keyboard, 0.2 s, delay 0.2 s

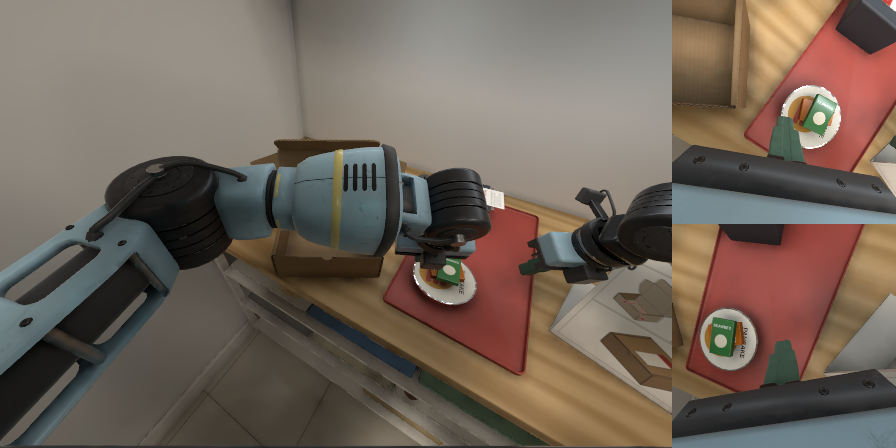R 368 392 271, -7 94 34, 100 8 -1, 0. L 166 383 295, 13 92 37, 98 -8 -16, 0. Base. Head 0 45. Camera 493, 0 71 71, 100 0 0

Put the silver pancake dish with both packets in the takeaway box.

R> a7 f18 w6 L> a2 f19 w1 q1
